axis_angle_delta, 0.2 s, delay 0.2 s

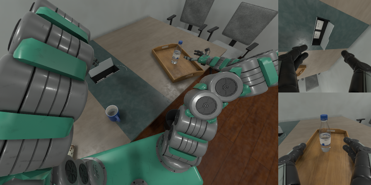R 631 -641 925, 93 27 -26, 28 -96 0, 99, tips 0 -59 146, 12 57 147, -12 58 147. L 674 116 1028, 54 -8 -84, 67 64 37, 89, tips 0 54 146, 12 -53 147, -12 -53 147. Camera 19 -21 1481, 55 -17 -82, -29 -96 0

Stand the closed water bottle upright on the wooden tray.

done
